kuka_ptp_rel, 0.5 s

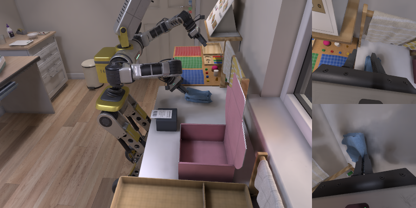R joints 89 -17 -119 99 -137 90 -141, 385 112 37, 74 -1 -67, -67 0 -74, 4. L joints 104 58 -74 116 75 -89 55, 492 238 326, 64 0 -76, -1 -100 0, 42. Torso joints 337. Base. Camera 442 -1194 810, -17 82 -55, 99 16 -6

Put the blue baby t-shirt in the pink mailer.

R: PTP_REL {A1 5.21, A2 7.24, A3 10.73, A4 0.31, A5 11.13, A6 -3.46, A7 -11.96}
R: GRIP(0.0)
L: PTP_REL {A1 0.11, A2 -0.04, A3 0.06, A4 -0.12, A5 0.12, A6 -0.10, A7 -0.09}
SET_torso({t1 -1.1})
